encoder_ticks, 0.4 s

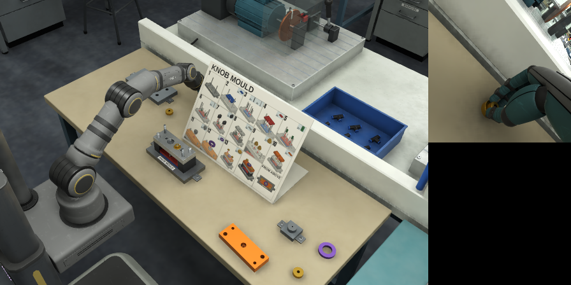R joints -4 50 10 63 -25 32 25, 680 99 23, 1 0 -100, 100 -1 1, 9, tips 13 32 105, 18 52 107, 3 54 108. Torso joints 487. Base. Camera -245 -883 1151, 49 50 -71, 71 -70 0
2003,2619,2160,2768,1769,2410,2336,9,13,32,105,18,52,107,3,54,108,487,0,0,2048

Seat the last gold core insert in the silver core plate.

2020,2453,2170,2933,1784,2413,2340,0,13,38,103,18,49,106,3,51,106,487,0,0,2048
